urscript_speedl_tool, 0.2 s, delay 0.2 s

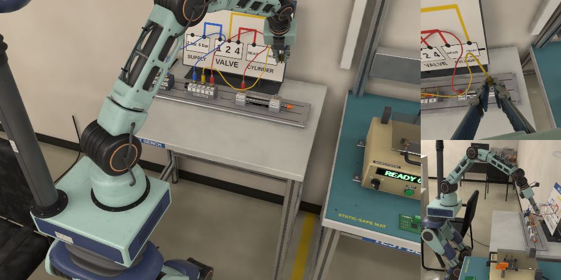R 236 677 1221, 19 84 50, 97 -9 -22, 13. Camera 911, -1 65 76, 100 1 0

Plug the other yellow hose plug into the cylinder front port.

speedl(in_tool([-0.154, -0.014, 0.142, -0.03, 0.34, 0.23]), a=5)
rq_move(255)
